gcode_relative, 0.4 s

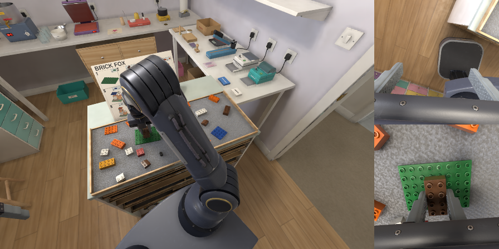R 492 -170 50, 0 0 -100, -44 -90 0, 30. L 328 291 234, 0 0 -100, 0 -100 0, 110. Base. Head -40 52. Camera 29 -48 660, 47 -40 -79, -65 -76 0

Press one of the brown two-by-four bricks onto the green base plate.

T1 G91 G1 X1.3 Y-1.1 Z-13.5 A0.0 B0.0 C-0.5 S0.0
